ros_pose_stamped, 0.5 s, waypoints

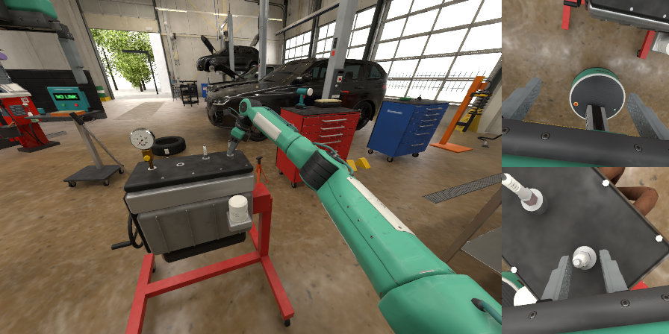R 848 -172 41, 24 37 -90, 84 -55 -1, 37. L 615 236 336, 0 0 -100, 0 -100 0, 110. Camera 143 -29 336, 84 -28 -47, -32 -95 0
right_pose: {position: {x: 0.8478, y: -0.1716, z: 0.0406}, orientation: {x: -0.857, y: -0.463, z: -0.197, w: 0.109}}
right_gripper: {position: 0.0365}
left_pose: {position: {x: 0.6147, y: 0.2359, z: 0.3361}, orientation: {x: 1.000, y: 0.000, z: -0.001, w: 0.000}}
left_gripper: {position: 0.1100}

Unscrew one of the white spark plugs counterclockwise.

right_pose: {position: {x: 0.8427, y: -0.1655, z: 0.0424}, orientation: {x: -0.975, y: -0.015, z: -0.221, w: 0.003}}
left_pose: {position: {x: 0.6144, y: 0.2366, z: 0.3362}, orientation: {x: 1.000, y: 0.001, z: -0.001, w: 0.000}}
